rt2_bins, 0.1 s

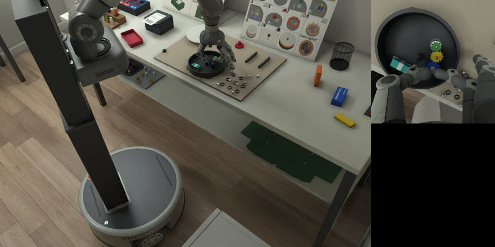R 571 11 896, 0 0 -100, 80 -60 0, 5, tips 0 -16 158, 30 96 176, 0 13 160, -30 95 176. Base. Camera -29 -1152 1847, 24 65 -72, 90 -43 -9

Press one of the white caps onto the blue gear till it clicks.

0 128 128 127 128 128 128 255 128 129 127 128 129 128 128 126 127 128 129 128 128 128 128
